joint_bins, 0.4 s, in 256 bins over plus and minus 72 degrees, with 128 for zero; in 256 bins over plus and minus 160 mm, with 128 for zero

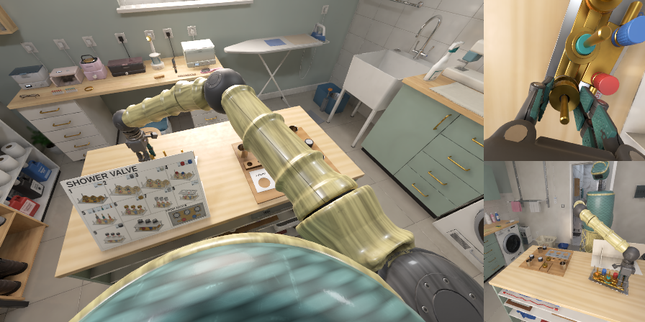R joints 96 -10 56 59 -65 -64 -22, 817 262 926, 0 -1 -100, -99 11 0, 46. Torso joints 771. Base. Head -16 50. Camera 124 -20 1614, 61 -18 -77, -27 -96 0

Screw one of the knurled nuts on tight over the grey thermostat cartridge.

132 125 119 128 139 133 207 87 127 128 128 128 128 128
